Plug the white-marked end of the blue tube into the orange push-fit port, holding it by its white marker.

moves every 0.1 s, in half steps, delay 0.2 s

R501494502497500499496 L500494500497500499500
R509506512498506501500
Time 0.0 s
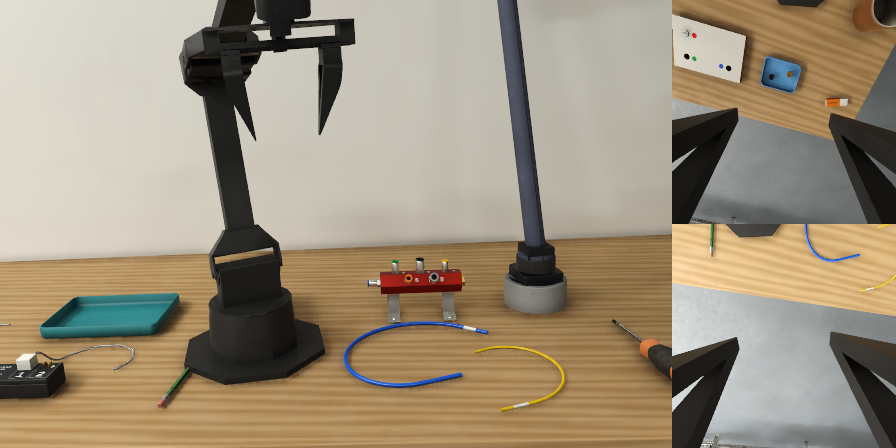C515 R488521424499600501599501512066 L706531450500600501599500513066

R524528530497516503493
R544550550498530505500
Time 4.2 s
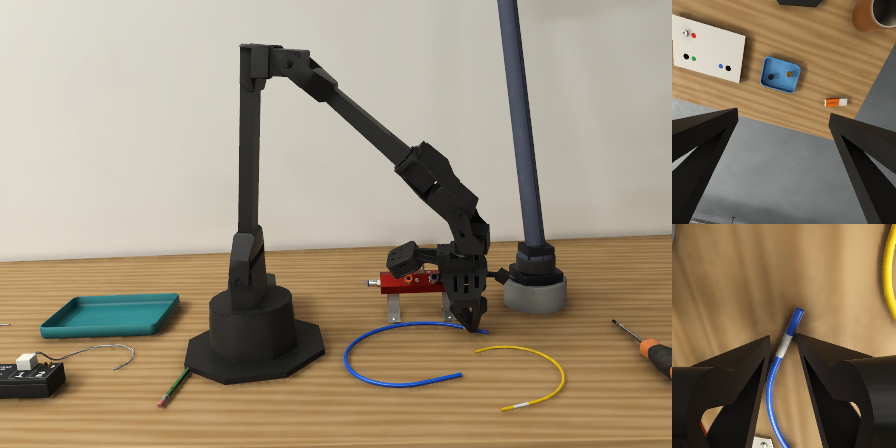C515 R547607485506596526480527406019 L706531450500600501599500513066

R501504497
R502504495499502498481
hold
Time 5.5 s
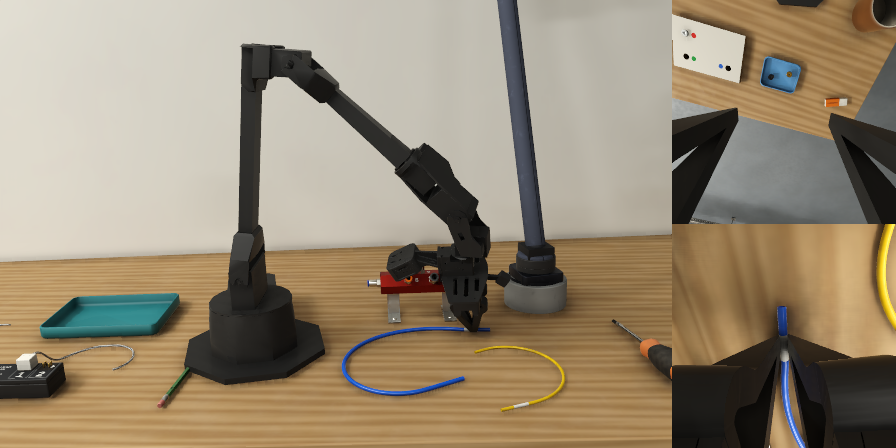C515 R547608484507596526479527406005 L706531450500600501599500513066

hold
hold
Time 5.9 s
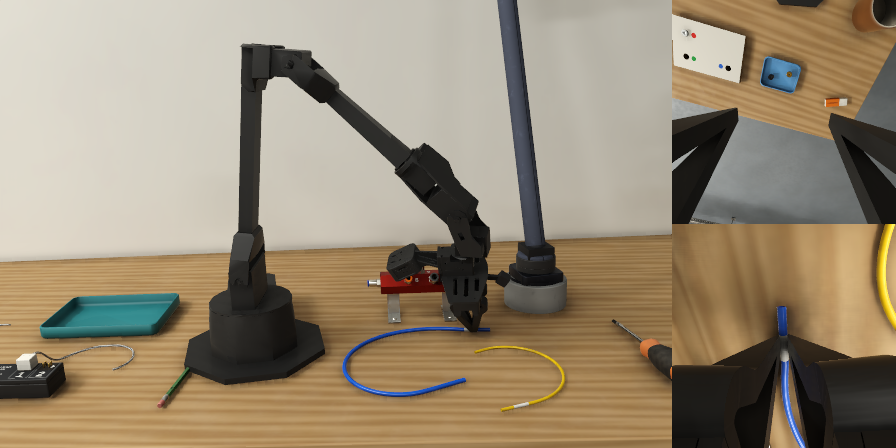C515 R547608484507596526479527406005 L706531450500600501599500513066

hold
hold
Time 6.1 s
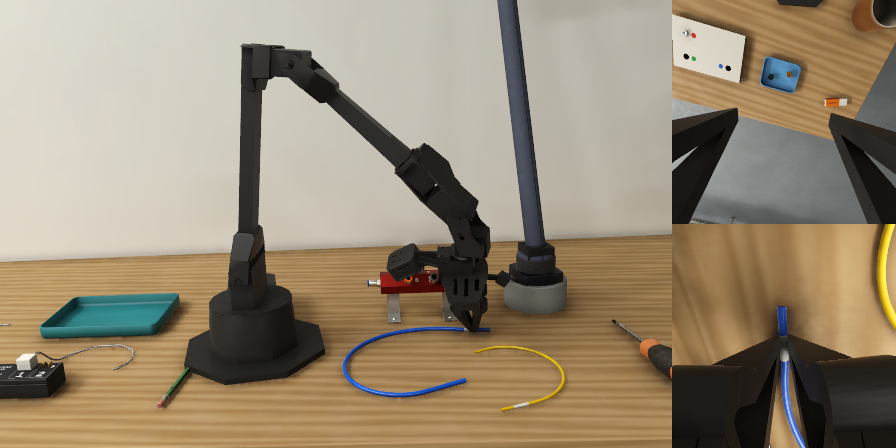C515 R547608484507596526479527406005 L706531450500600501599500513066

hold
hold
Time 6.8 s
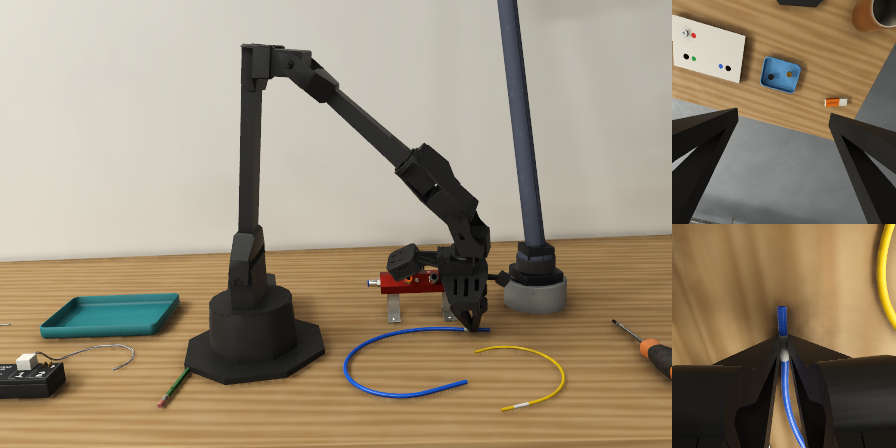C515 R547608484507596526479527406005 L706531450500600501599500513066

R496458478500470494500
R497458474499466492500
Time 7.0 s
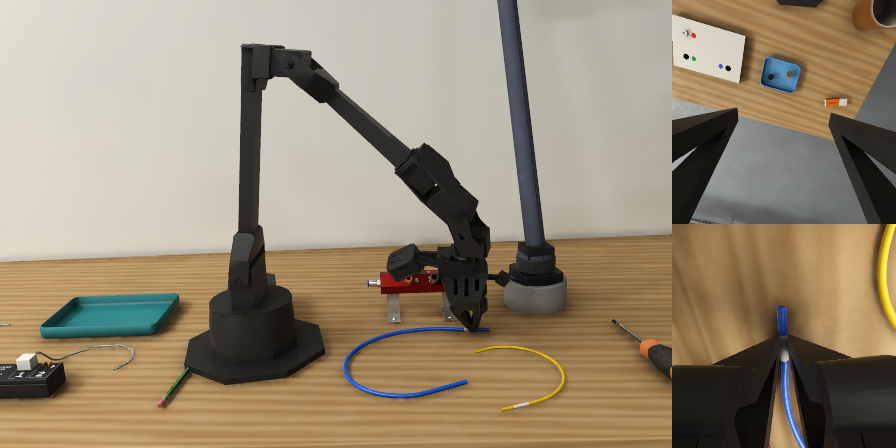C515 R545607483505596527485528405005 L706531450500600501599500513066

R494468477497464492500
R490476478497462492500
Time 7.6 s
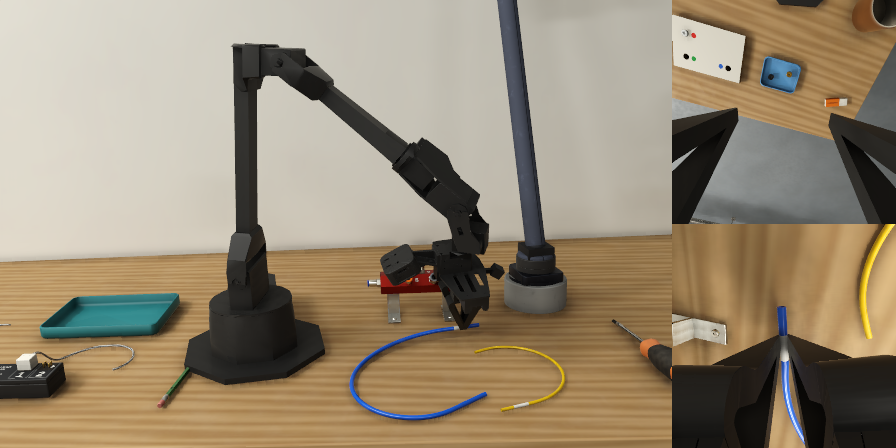C515 R540604479497596527517527405005 L706531450500600501599500513066

R473512478500476500500
R481516483
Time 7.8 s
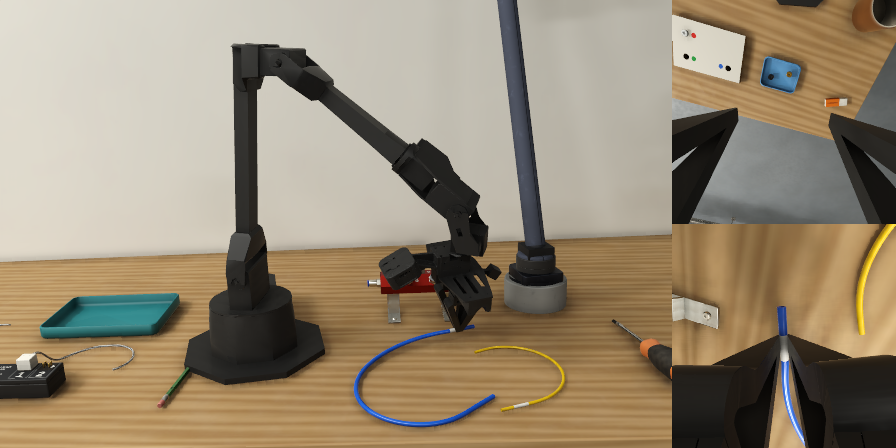C515 R538605477494596527526527407005 L706531450500600501599500513066

R490512489500498500500
R495508493499502498513
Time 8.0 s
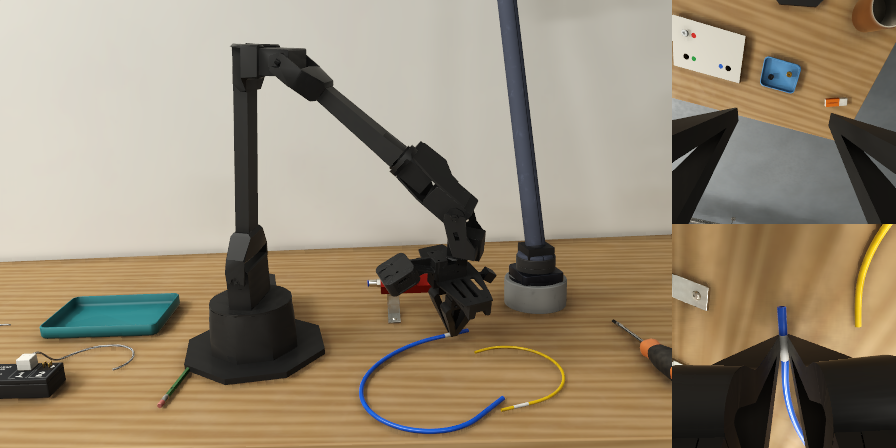C515 R537606476493596527529528408005 L706531450500600501599500513066

R499502496
hold
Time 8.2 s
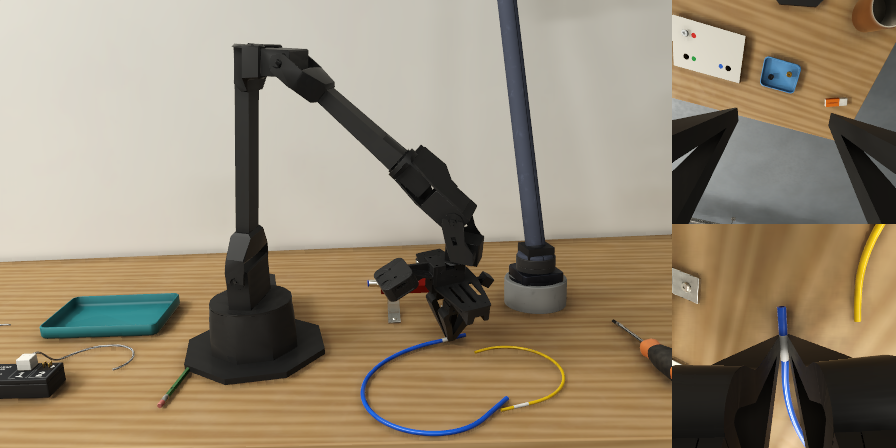C515 R536607475493596527529528408005 L706531450500600501599500513066

hold
R503496497499500496503
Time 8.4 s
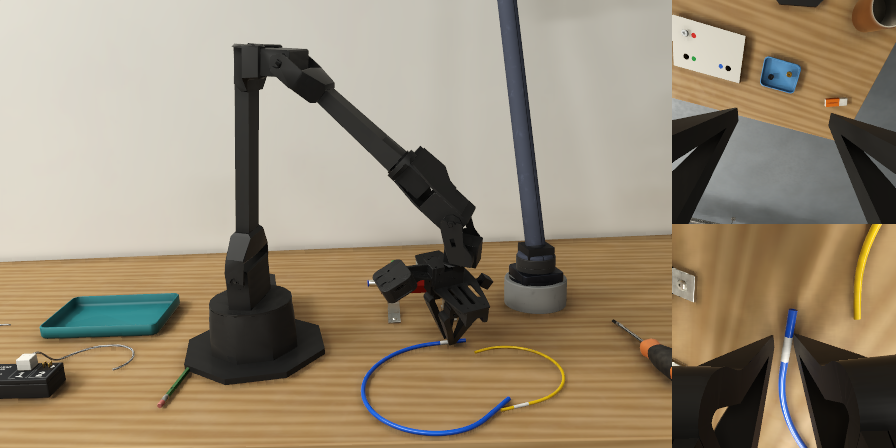C515 R536607475493596527529528408017 L706531450500600501599500513066

R505488496499502485500
R507478495496504472503
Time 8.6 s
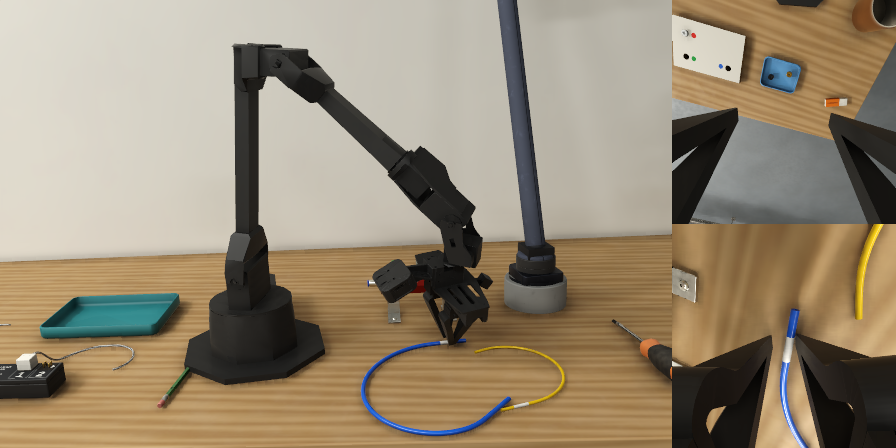C515 R536607476493596527529528408019 L706531450500600501599500513066

R509474495494506460500
R511474494493508453500
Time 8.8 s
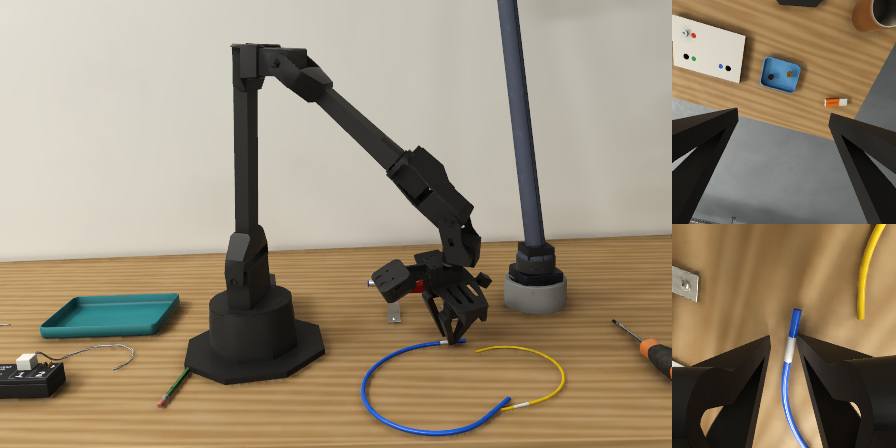C515 R536606475497596527530526408022 L706531450500600501599500513066

R509476497495510451500
R507480495497512450504
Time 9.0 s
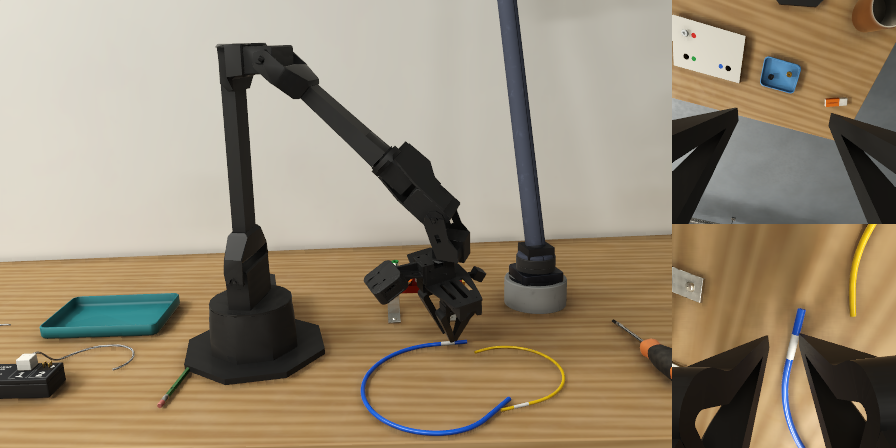C515 R536605475509596525532521408022 L706531450500600501599500513066

R506480493497514450500
R505482490495516453500
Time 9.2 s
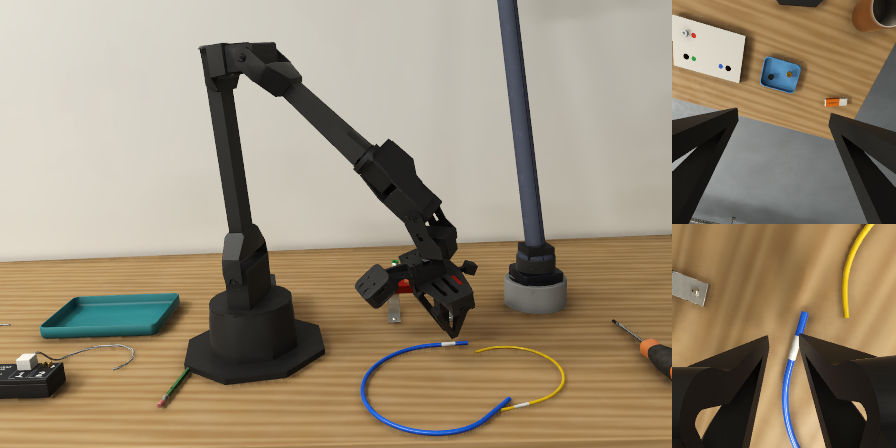C515 R537604475522595524532516407026 L706531450500600501599500513066

R502484489495518453500
R500484489495518453500
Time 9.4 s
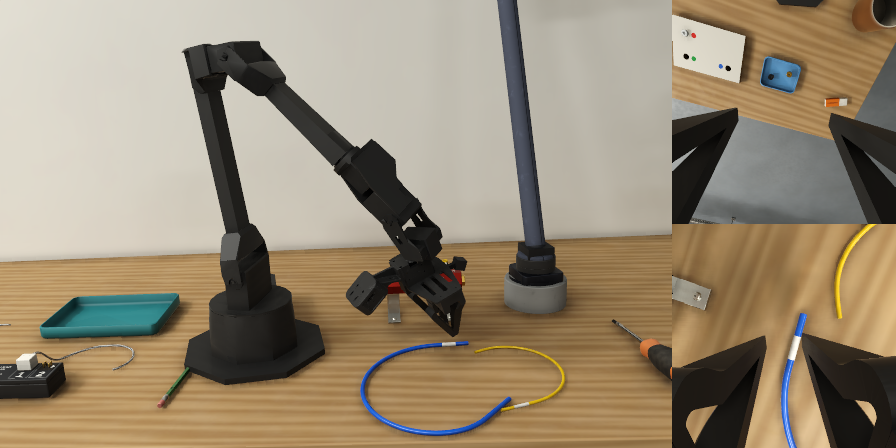C515 R537603475534591523532511406026 L706531450500600501599500513066

R498486488498520454500
R497486486499522458500
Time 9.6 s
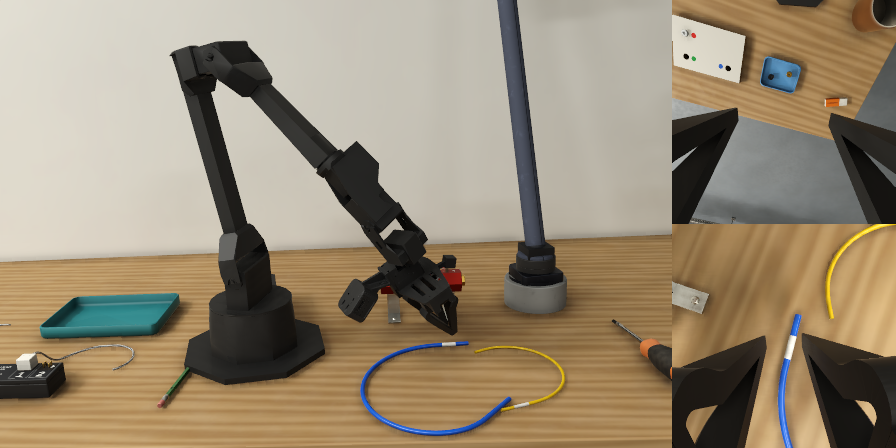C515 R537602474546586520531505405026 L706531450500600501599500513066

R499488485502522470500
R500490489502518482500
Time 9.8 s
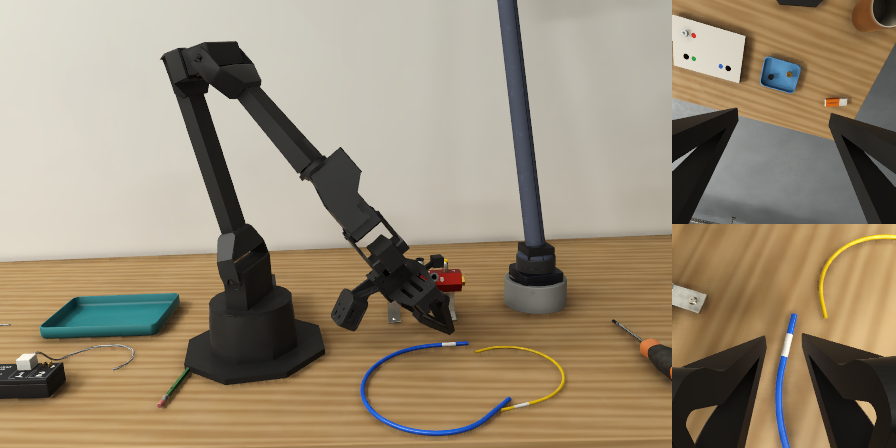C515 R536602474557580518529501404026 L706531450500600501599500513066

hold
hold
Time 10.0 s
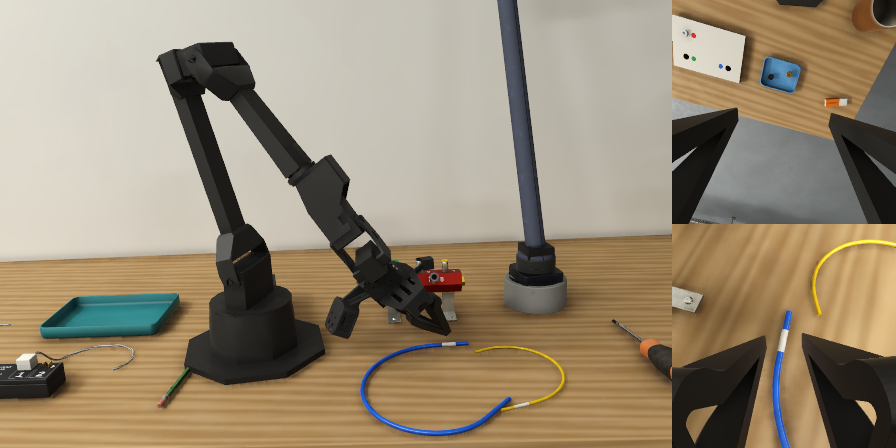C515 R536601473563576515523500403026 L706531450500600501599500513066

R508506504499506498489
R514518510500508500500
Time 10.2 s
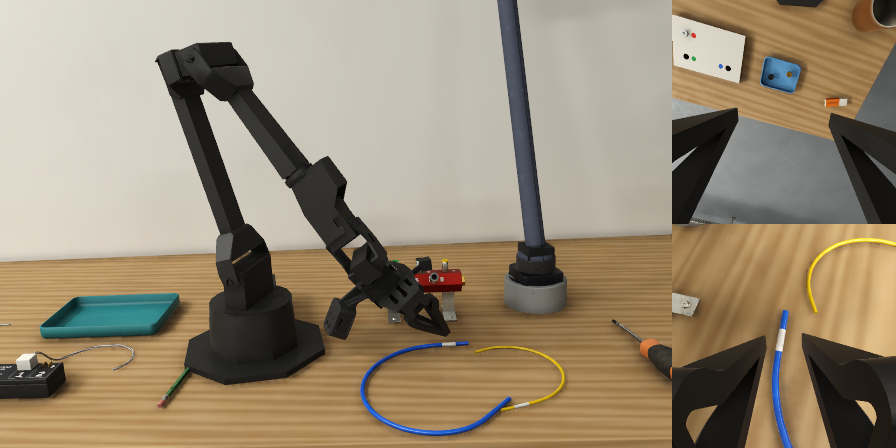C515 R536601473563576514522500402024 L706531450500600501599500513066

R513526512501508502500
R510526509503508503500
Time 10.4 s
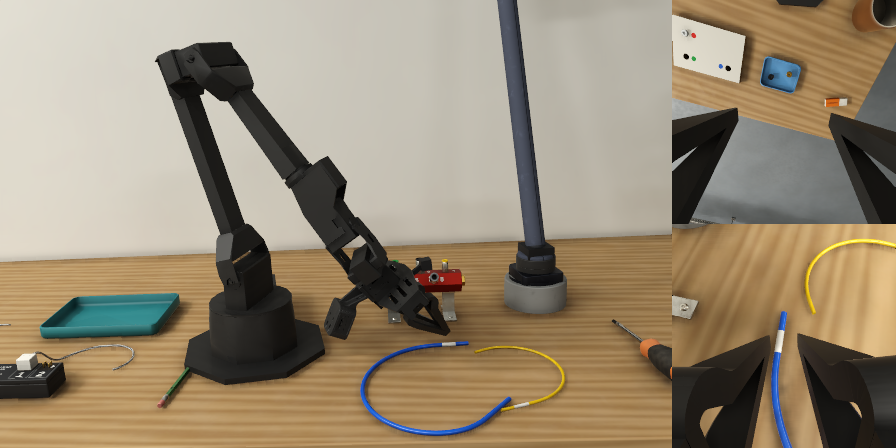C515 R537603473564576513521499402015 L706531450500600501599500513066

R508518504
R506512504504506500500
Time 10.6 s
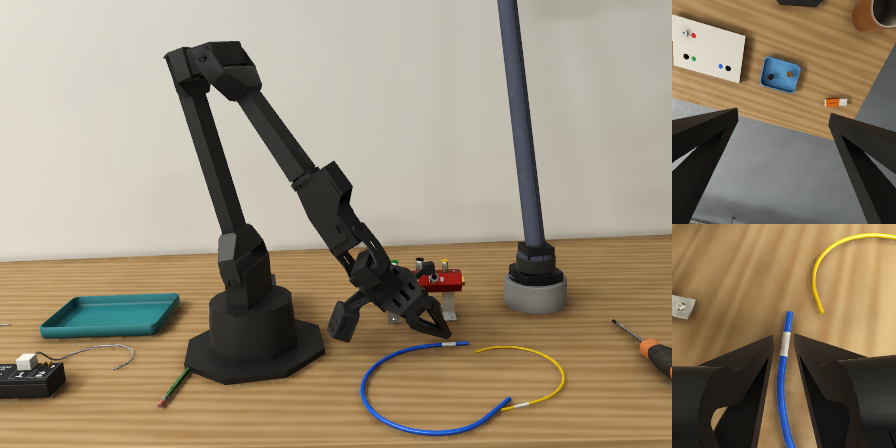C515 R538604474563576512520499402015 L706531450500600501599500513066

R504508505
R503506503
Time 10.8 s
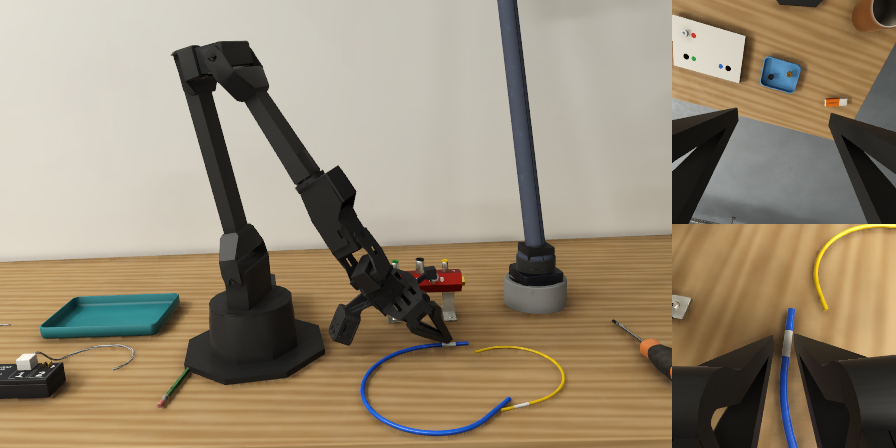C515 R538606474563577512518500402015 L706531450500600501599500513066

R503506503
hold
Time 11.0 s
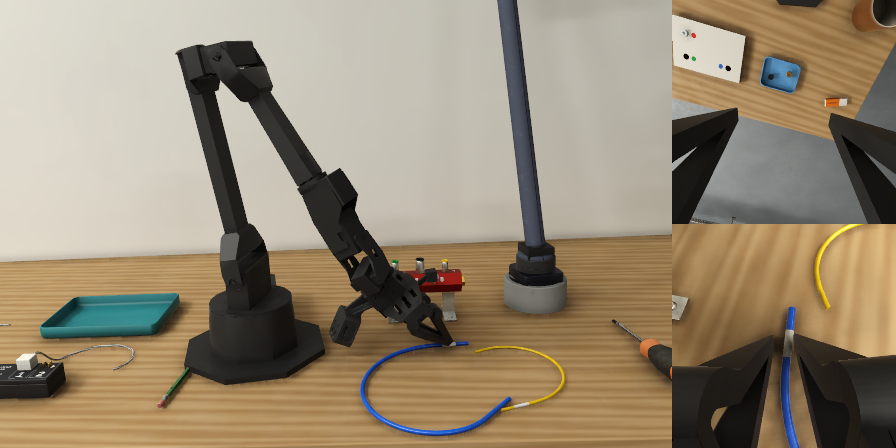C515 R538606474563577511518500402015 L706531450500600501599500513066

R501504504
hold
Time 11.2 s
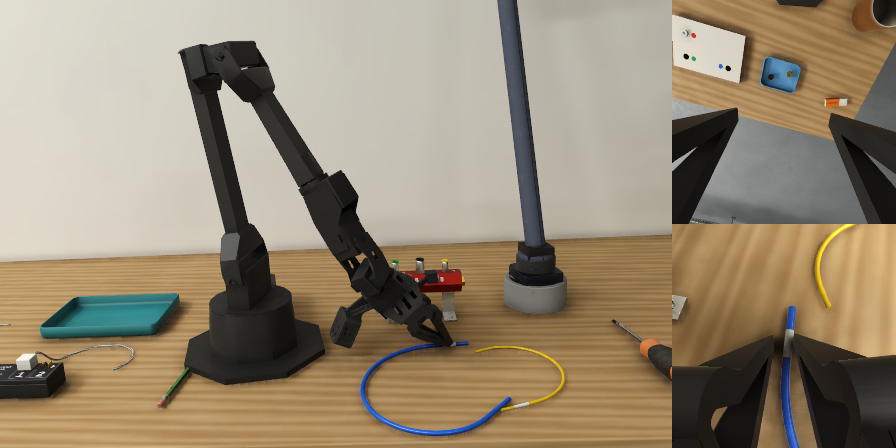C515 R539607474564576511517500402015 L706531450500600501599500513066

hold
R505498502501500497500
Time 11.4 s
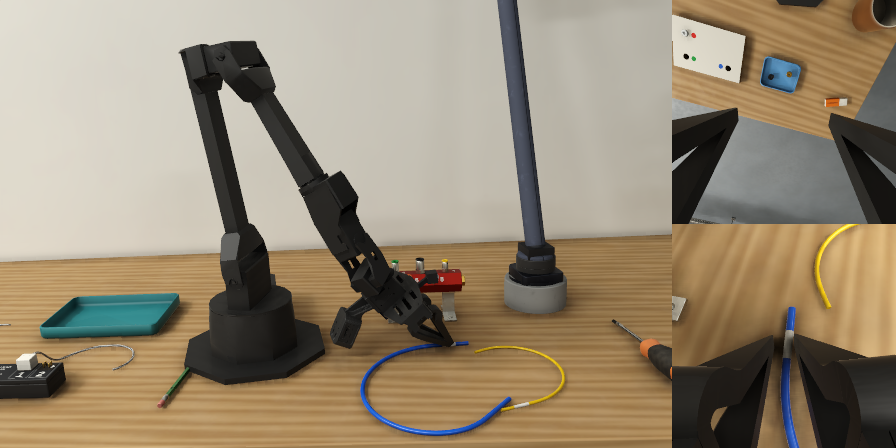C515 R539607474564576511517500401015 L706531450500600501599500513066

R509494501501500497485
hold
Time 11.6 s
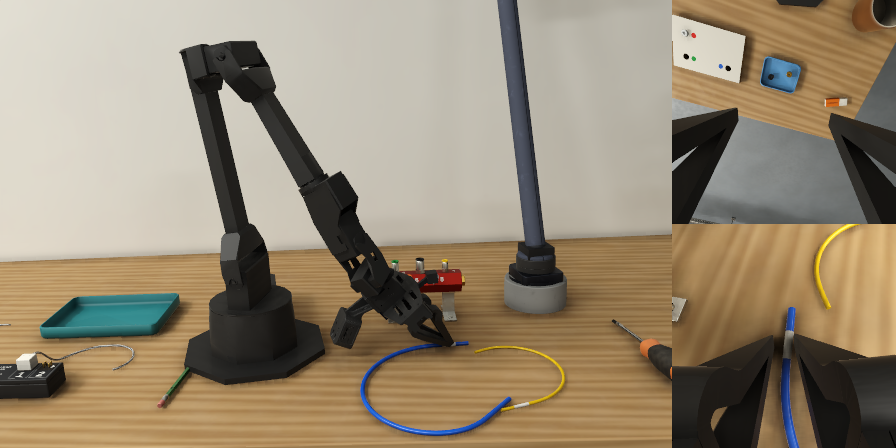C515 R539607474564576511517500401015 L706531450500600501599500513066

R508494499499502498500
hold
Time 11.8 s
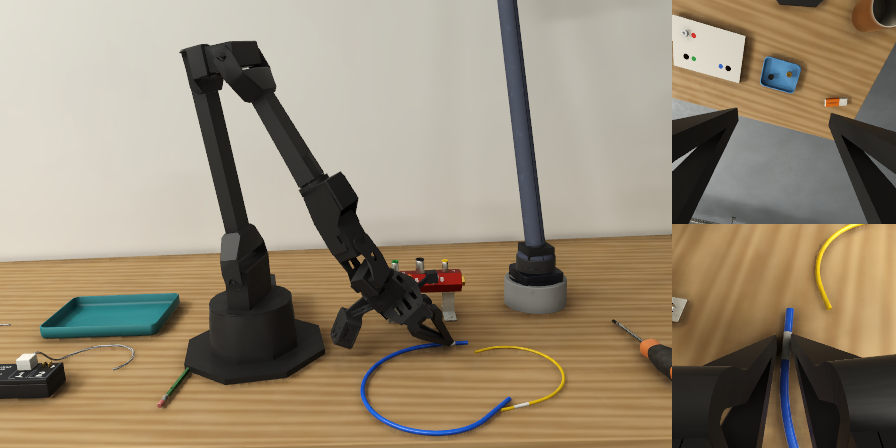C515 R539607475564576512517501401005 L706531450500600501599500513066

hold
hold
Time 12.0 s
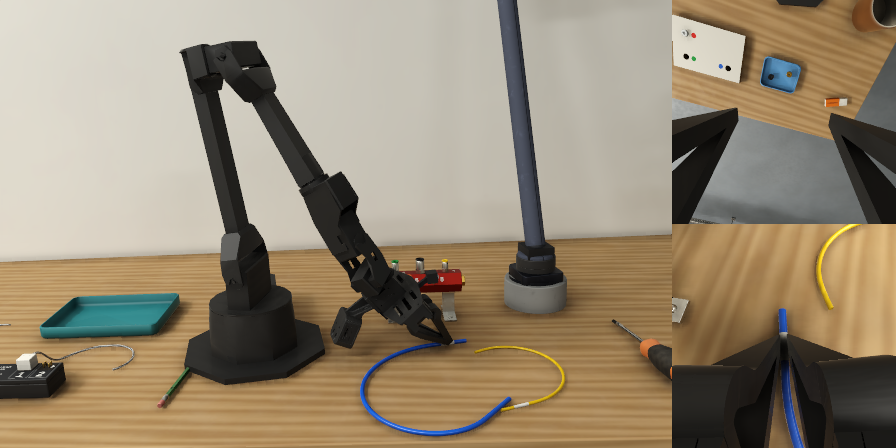C515 R539607475564576511517501401004 L706531450500600501599500513066

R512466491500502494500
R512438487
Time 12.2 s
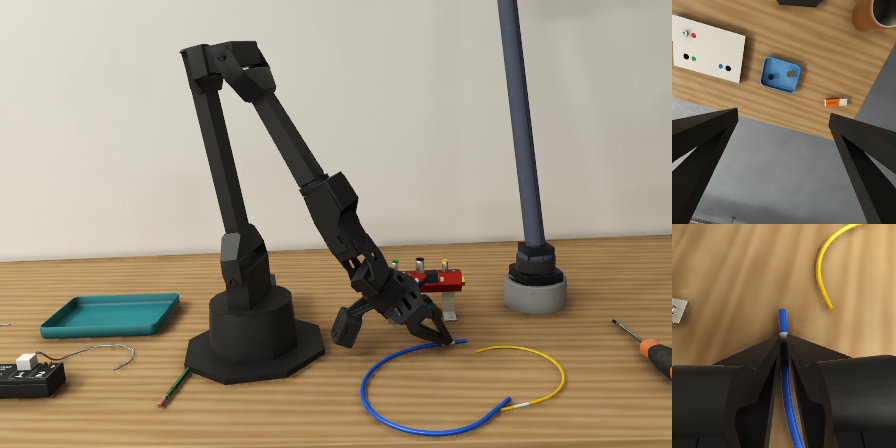C515 R539607475564576511516501401005 L706531450500600501599500513066

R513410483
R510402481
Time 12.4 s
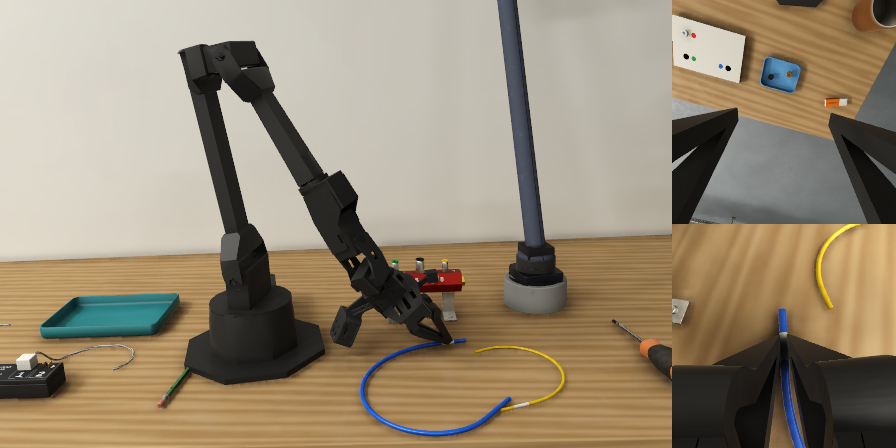C515 R539602475565575512513505401005 L706531450500600501599500513066

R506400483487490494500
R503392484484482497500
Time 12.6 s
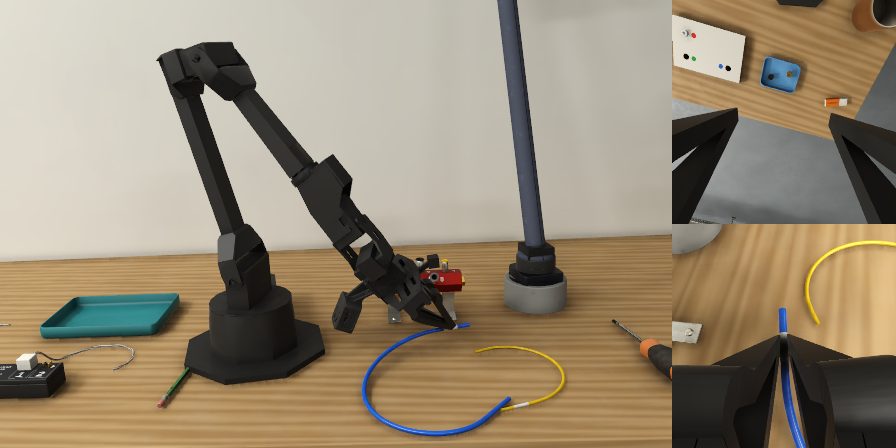C515 R539597474565575512511506401006 L706531450500600501599500513066

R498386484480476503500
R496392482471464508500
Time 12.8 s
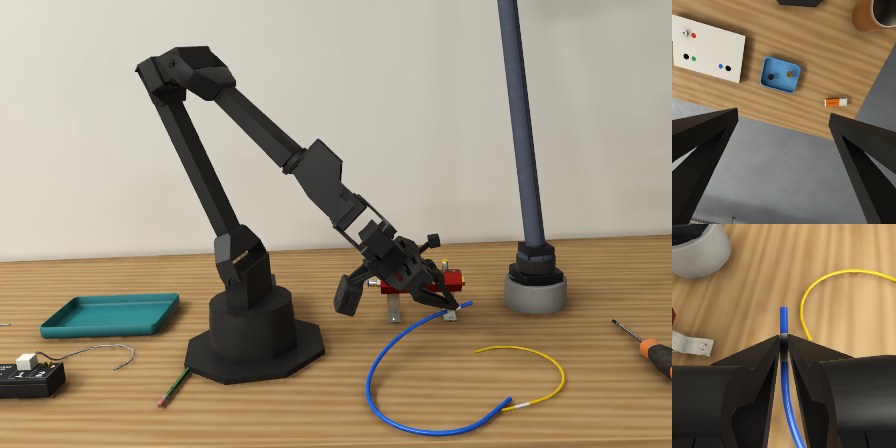C515 R540590473565575512514504401005 L706531450500600501599500513066

R492402484460452513500
R493414486456444514500
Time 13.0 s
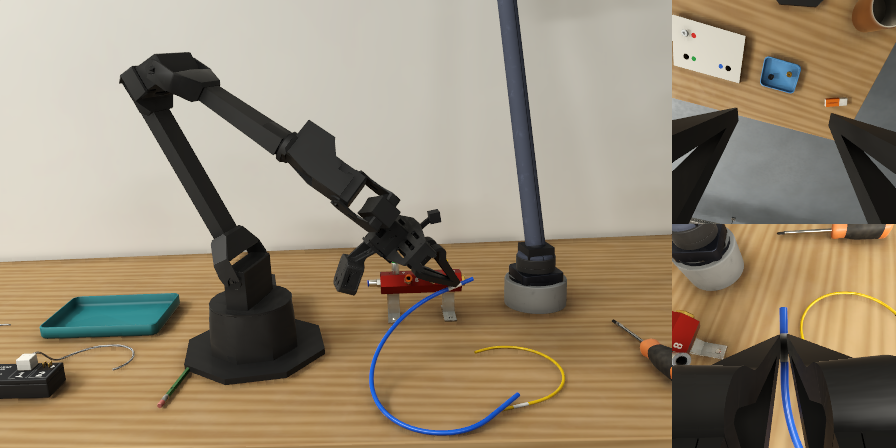C515 R539582472563577514522500402005 L706531450500600501599500513066

R493420488453444511500
R492424490453442507500
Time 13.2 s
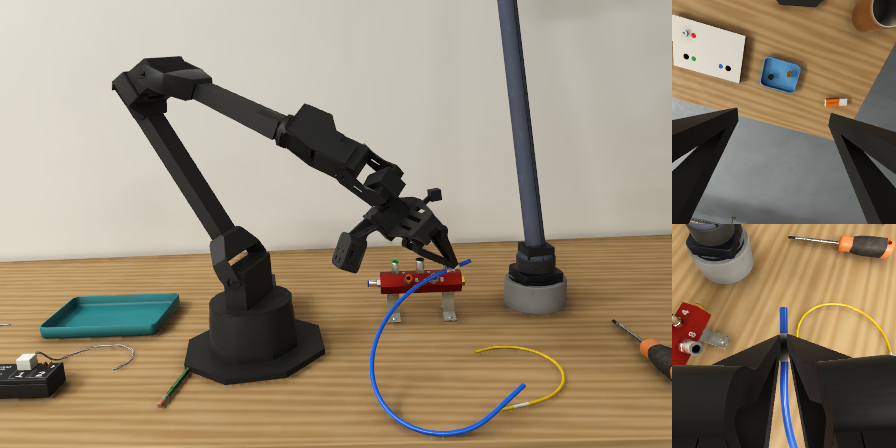C515 R538576472557581514536490407005 L706531450500600501599500513066

R491424493453442500500
R490426497456442495500
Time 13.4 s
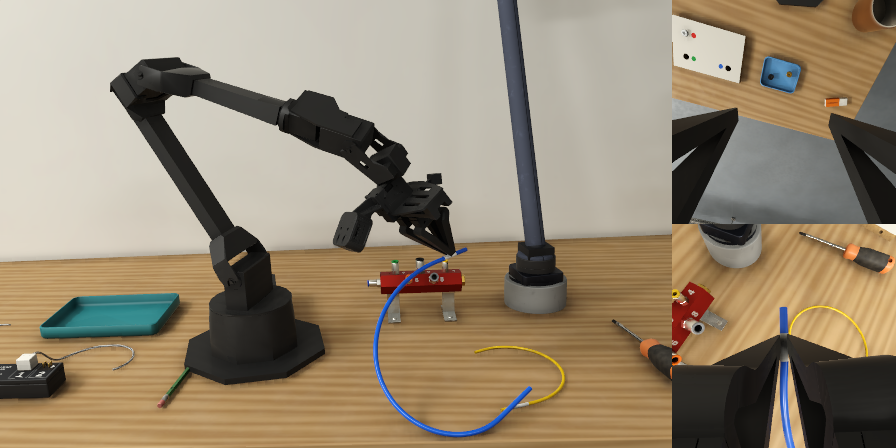C515 R537571471552585512551481416005 L706531450500600501599500513066

R487430500456444491500
R479442508457444488500
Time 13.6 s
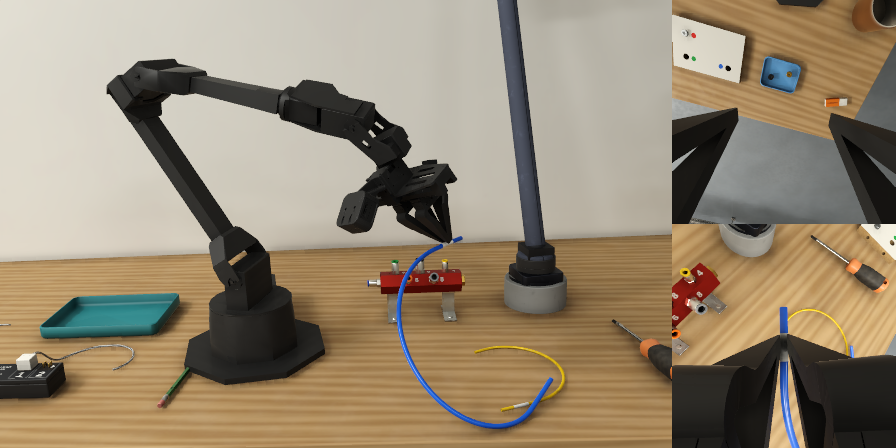C515 R536565470549587510567470432005 L706531450500600501599500513066

R469456514460444485500
R467468521463444480500
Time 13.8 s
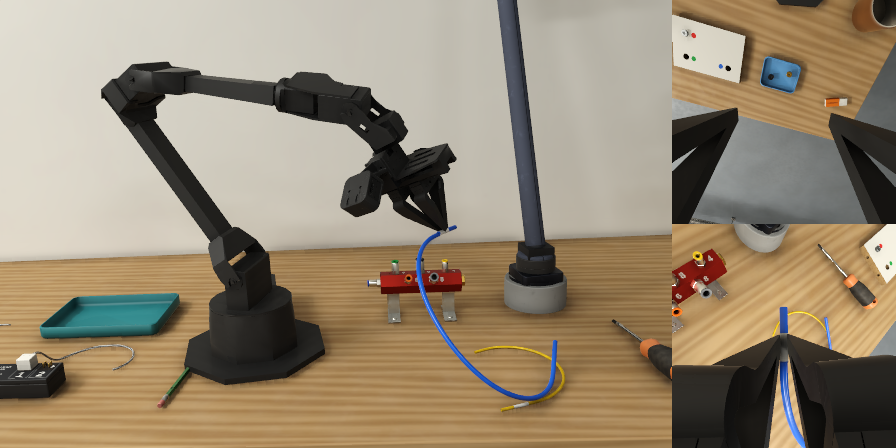C515 R534563471549587508574463444005 L706531450500600501599500513066

R465484526466444476500
R466502530469446473500
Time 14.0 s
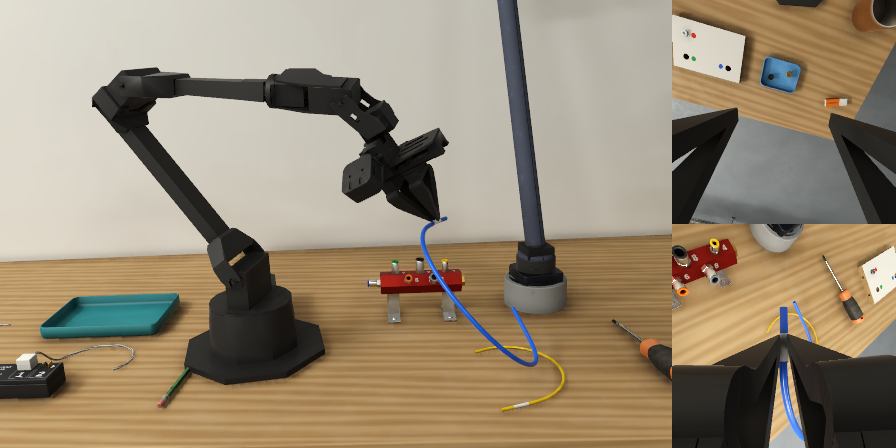C515 R532560472552585507580454461005 L706531450500600501599500513066

R472514529472446470500
R479524529474446469500
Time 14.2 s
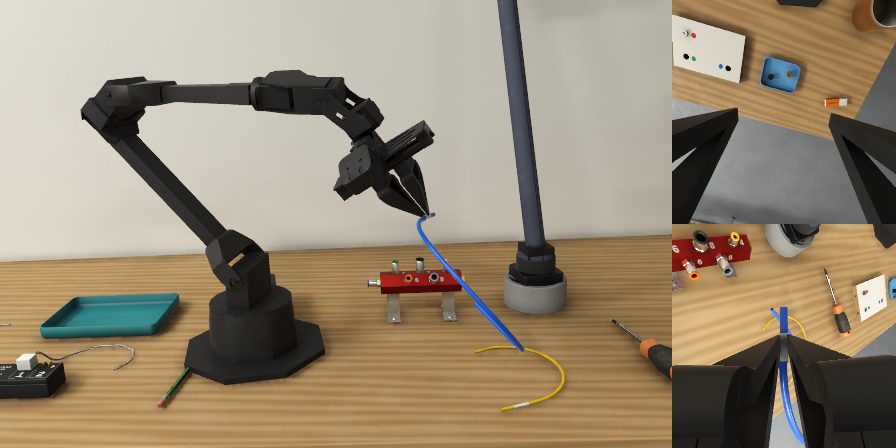C515 R528560474556582508582446480005 L706531450500600501599500513066

R484532525477446468500
R490542525484446468500
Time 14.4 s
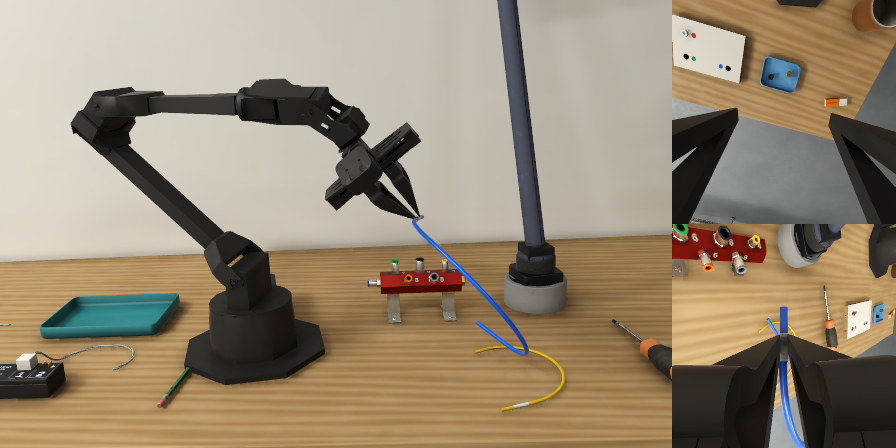C515 R526563477562578513578438503005 L706531450500600501599500513066

R494548524488446468500
R498550524495448468500
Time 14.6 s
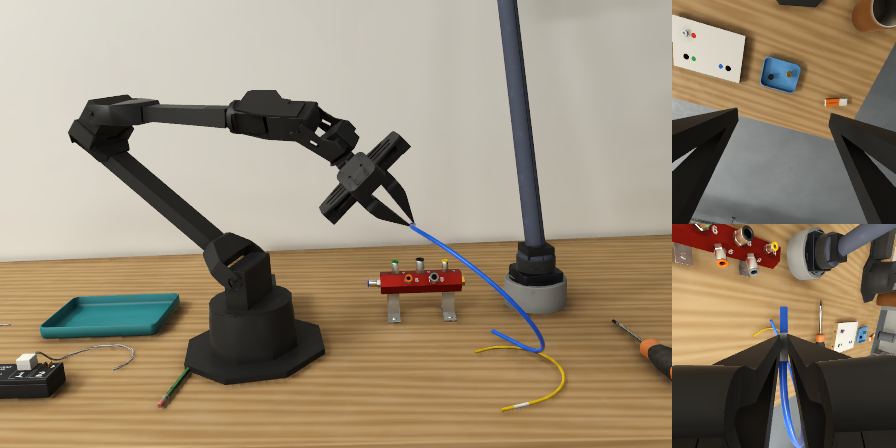C515 R525566479564575518573434517005 L706531450500600501599500513066

R501548525499452468500
R503548525502468476500
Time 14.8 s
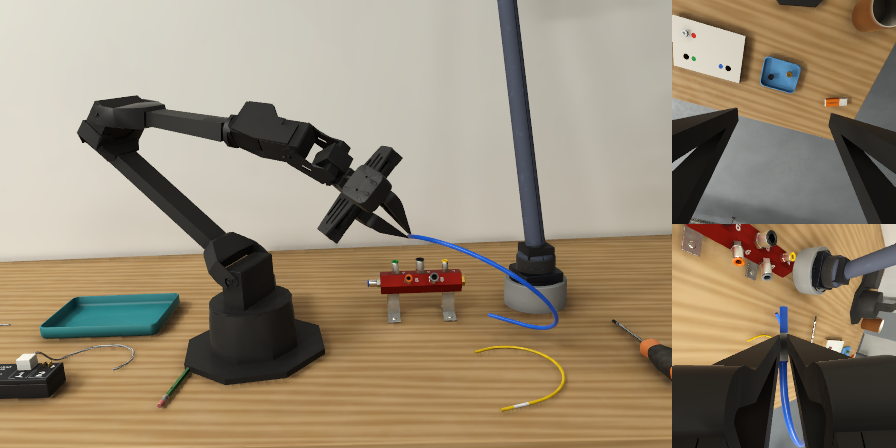C515 R524571481567569528560428535005 L706531450500600501599500513066

R504548522
R504542518
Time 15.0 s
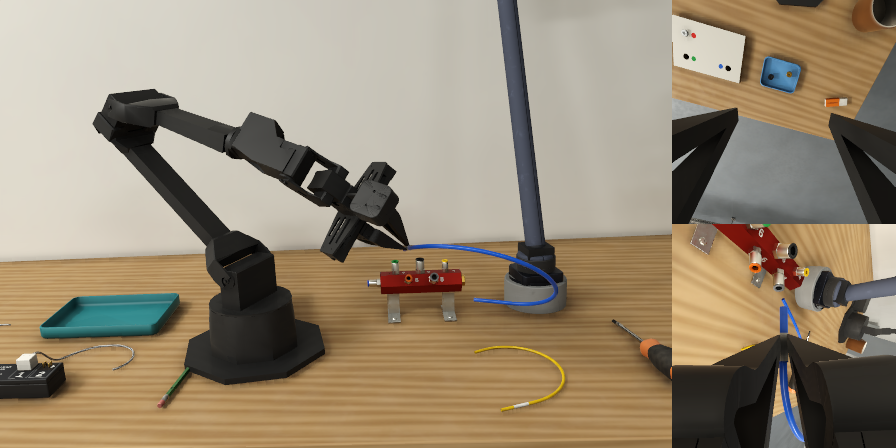C515 R524575483568564535551424541005 L706531450500600501599500513066

R503534514
R503520508
